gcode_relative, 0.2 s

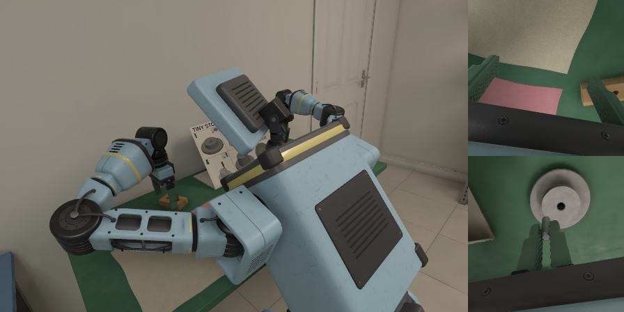R 583 -546 904, -1 0 -100, 1 -100 0, 11. L 412 274 950, 0 0 -100, 100 -3 0, 110. Base. Camera -320 546 1395, 72 -57 -40, -65 -76 -9

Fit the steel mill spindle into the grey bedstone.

T1 G91 G1 X11.8 Y-15.2 Z-11.1 A0.0 B0.0 C0.0 S0.5
